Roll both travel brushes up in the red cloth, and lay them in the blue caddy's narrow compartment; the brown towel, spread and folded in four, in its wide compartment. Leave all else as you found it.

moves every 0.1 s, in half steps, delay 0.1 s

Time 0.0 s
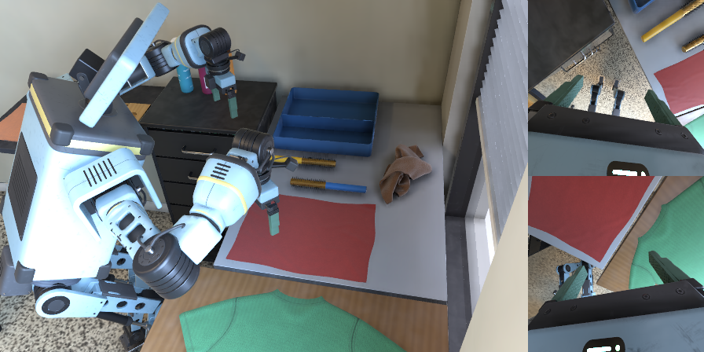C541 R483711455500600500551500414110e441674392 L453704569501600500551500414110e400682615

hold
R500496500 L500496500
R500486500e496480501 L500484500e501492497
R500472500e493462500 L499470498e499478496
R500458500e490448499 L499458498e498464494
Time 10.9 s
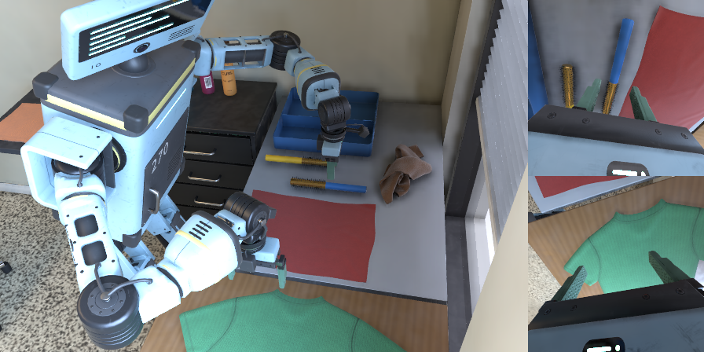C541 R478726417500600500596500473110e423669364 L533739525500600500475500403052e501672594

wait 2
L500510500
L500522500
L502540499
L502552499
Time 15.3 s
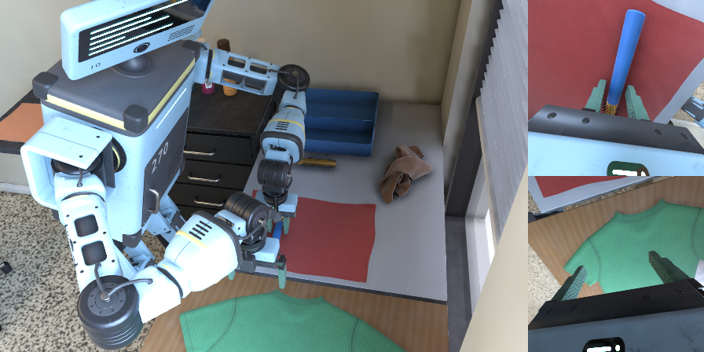C541 R478726417500600500596500473110e423669364 L490756484500600500402500520031e505682558

hold
hold
L501482502
L502462503500498500500
L504444517500490500500
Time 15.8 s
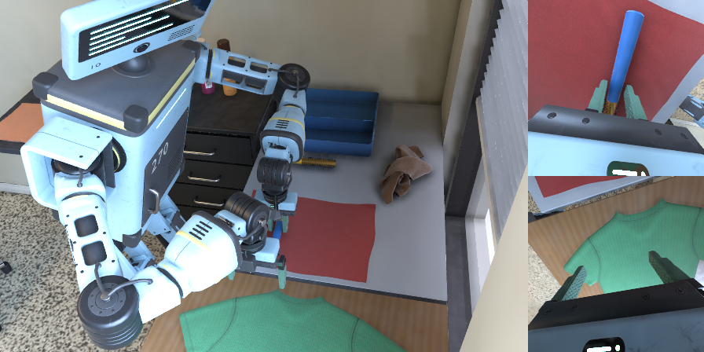C541 R478726417500600500596500473110e423669364 L490755484500600500402500520031e505682558

L507438536500478500521
L516452568500460500500
L521472598501442502500e497480602
L523486616501432502500e485484620
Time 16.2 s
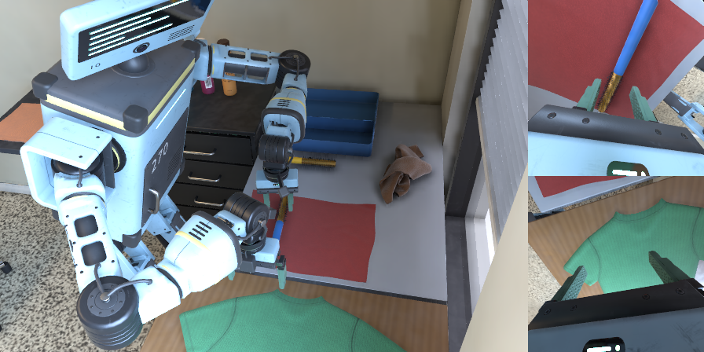C541 R478726417500600500596500473110e423669364 L493742495500600500400500497052e506676568

L525492622502428499500e470488627
L526492624502426499500e457486628
L526494624501426502500e446484623
L526494624501428502500e438482617
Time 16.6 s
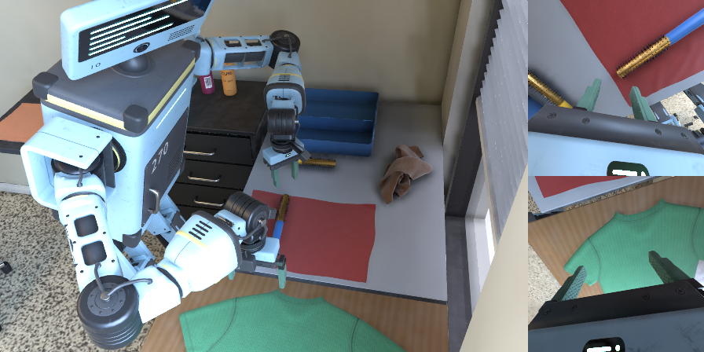C541 R478726417500600500596500473110e423669364 L498740522500600500416500445052e500673595

L525494622501428502500e429478608
L524494618502430499500
L523494609502436499500
L517498585501450502500
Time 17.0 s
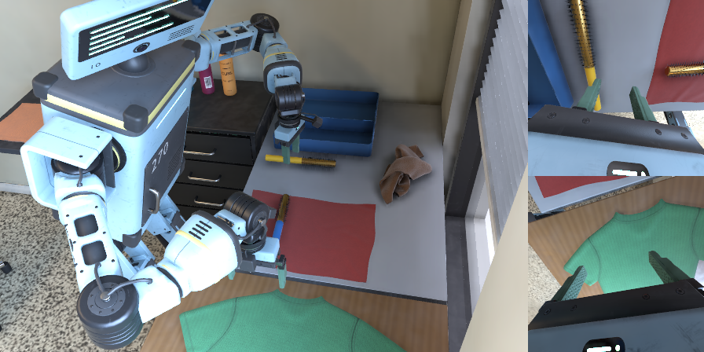C541 R478726417500600500596500473110e423669364 L504739548500600500456500410052e485668619

L513498556500466500500
L507498526502484499500
hold
L500500500
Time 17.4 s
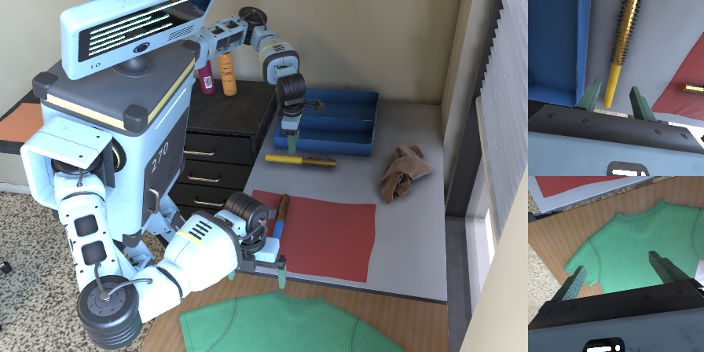C541 R478726417500600500596500473110e423669364 L506738559500600500477500403052e475666628

hold
hold
hold
L500510500
L500522500
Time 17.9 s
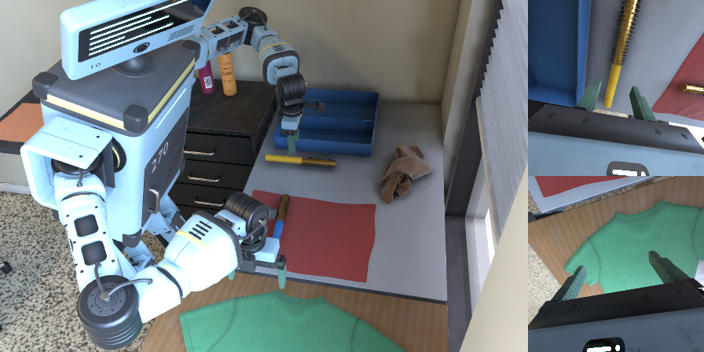C541 R478726417500600500596500473110e423669364 L506739559500600500476500403052e476666628

L501540502
L501552502
L499558503
L501556502
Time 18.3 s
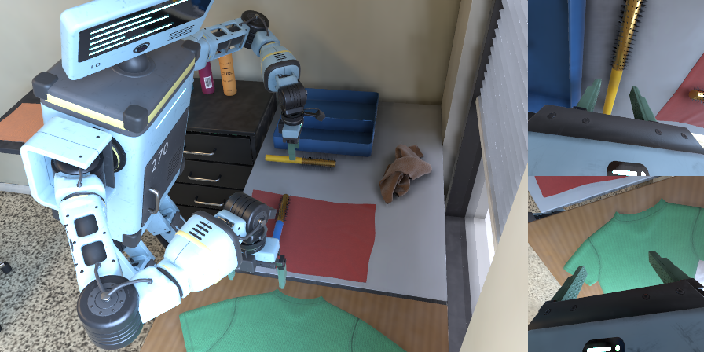C541 R478726417500600500596500473110e423669364 L506748559500600500476500403052e476668627

L501544502
L498528501
L499514503e503498498
L500504500
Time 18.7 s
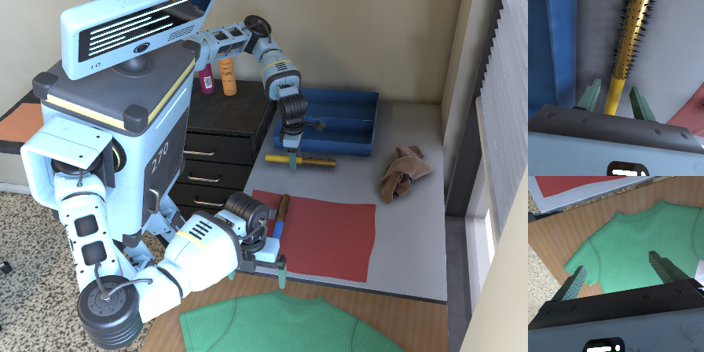C541 R478726417500600500596500473110e423669364 L506757559500600500476500403052e477672625

hold
L500500500500500500460
L500500500500500500460
L500500500500500500460
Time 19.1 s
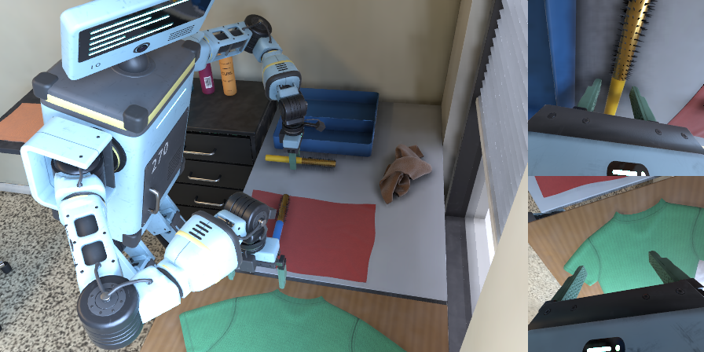C541 R478726417500600500596500473110e423669364 L506757559500600500476500403044e478671625

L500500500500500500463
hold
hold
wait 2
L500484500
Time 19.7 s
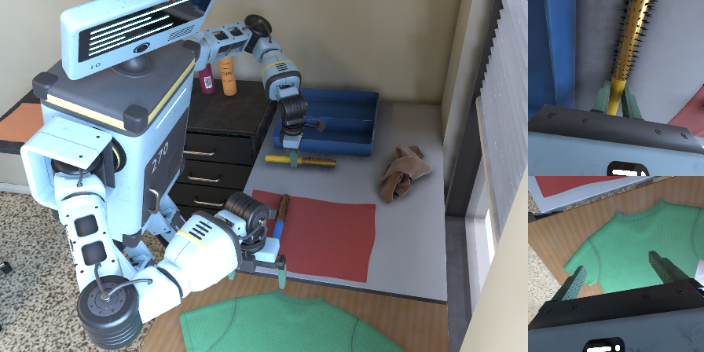C541 R478726417500600500596500473110e423669364 L506757559500600500476500403021e478671625

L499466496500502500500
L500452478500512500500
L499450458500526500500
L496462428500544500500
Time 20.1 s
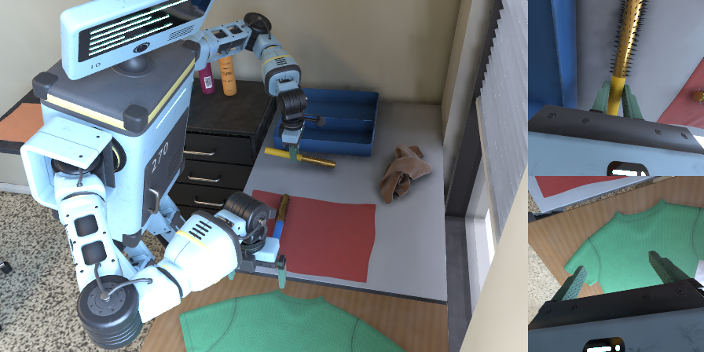C541 R478726417500600500596500473110e423669364 L506749556500600500470500405023e478670625

L497478404500560500500
L495490389499568503500e573512414
L495494386498570501500e571510404
L495494386500572500500e562510398
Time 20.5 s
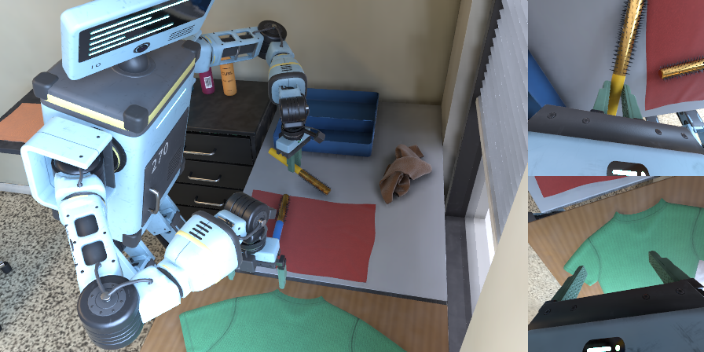C541 R478726417500600500596500473110e423669364 L505744535499600500431500428021e490672612

L492494386500572500500e554510393
L496494383497570499500e545504390
L494498385497570499500
L495496389499568498500
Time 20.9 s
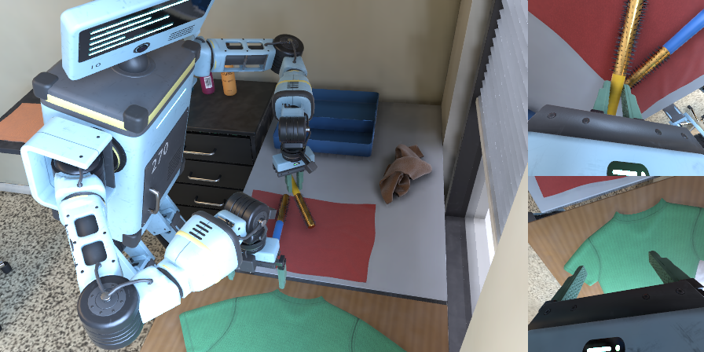C541 R478726417500600500596500473110e423669364 L504743510500600500403500474021e503674589

L494504399500564500500
L496518421497548499500
L498532449497532499500
L499544477499516498500
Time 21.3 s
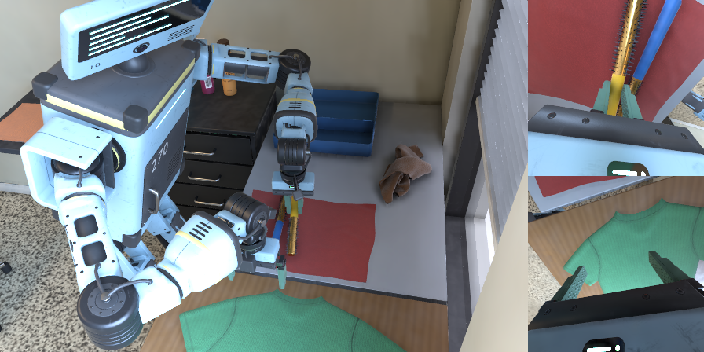C541 R478726417500600500596500473110e423669364 L503745491500600500401500513021e507675567

L498552494500506500500e496520486
L500544500
L500528500502500499514
L499514503502498499509
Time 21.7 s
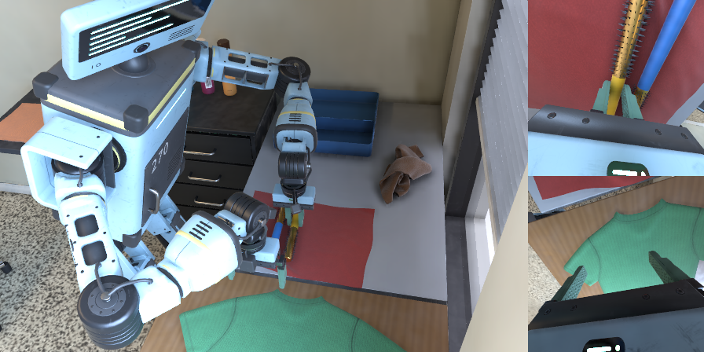C541 R478726417500600500596500473110e423669364 L503755488500600499402500521022e506680563

hold
L502500499500500500500
hold
L500498500
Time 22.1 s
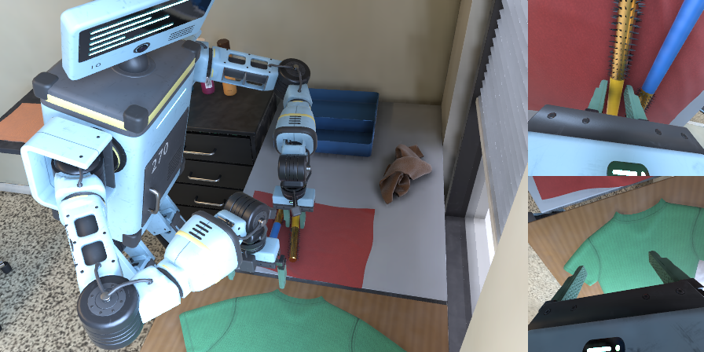C541 R478726417500600500596500473110e423669364 L502756488500600500402500520031e506681563

hold
hold
hold
R494506516 L500484500
R485512536500500500460 L498466501
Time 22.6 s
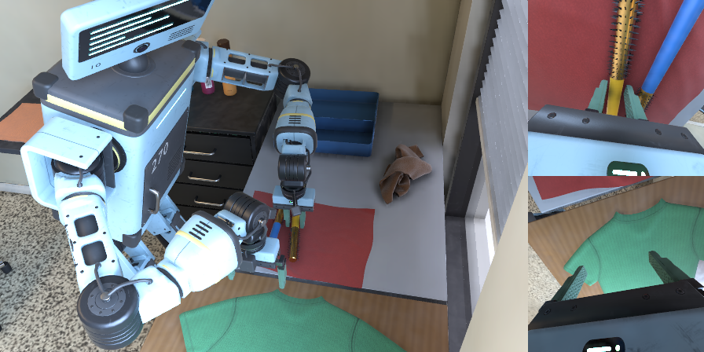C541 R478726417500600500596500473110e423669364 L502756488500600500402500520031e506680563

R477520563500500500460 L490448511
R469526585500500500460 L478442524500502500500
R463532601502500499460 L457454544500504500500
R461534609502498499460 L437474565501504502500
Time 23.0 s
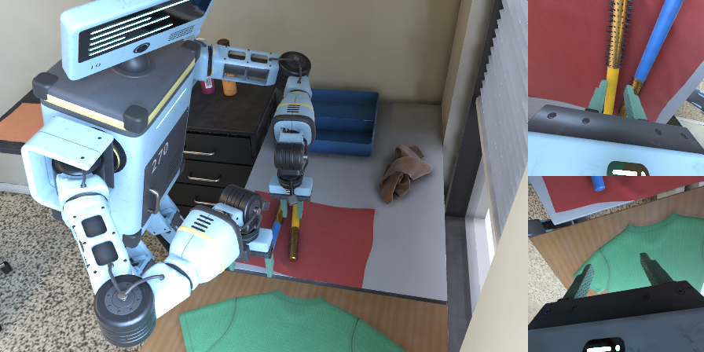C541 R473730430500600500596500473075e429673368 L500746491500600500402500521031e507676567

R459534610500498500472 L424490578501504502500e493492562
R460532607500500500500 L419498581500506500500
R462532603e561542572 L421502580500506500500
R466530594 L428502573501504502500
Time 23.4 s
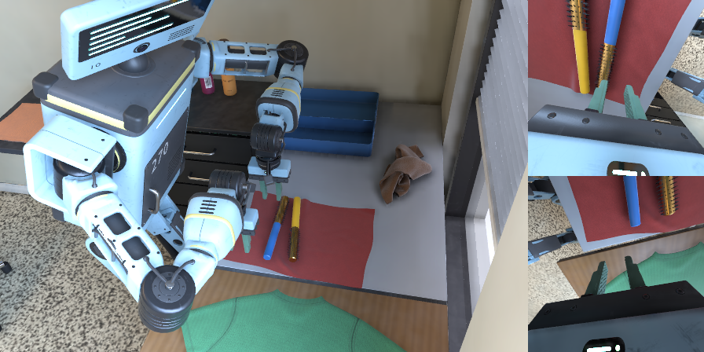C541 R466737451500600500596500473032e443683381 L487742504500600500403500524031e505674580

R475522571 L447502554
R483514547503500501500 L467502531501502502500
R493506522 L485500514
R497502507
